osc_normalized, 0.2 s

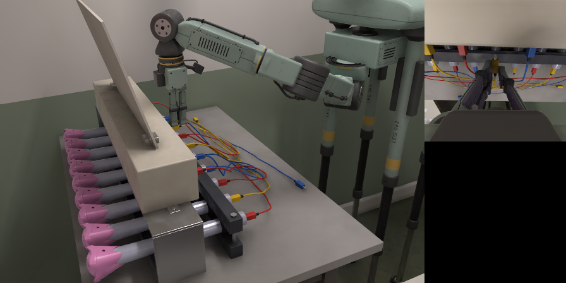R 786 -102 187, -1 0 -100, -16 -99 0, 12. Base. Camera 1235 771 600, -48 -75 -45, -83 56 -4

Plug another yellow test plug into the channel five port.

[0.053, -0.027, -0.033, 0.004, -0.005, -0.034, 0.99, 0.000, 0.000, 0.000]
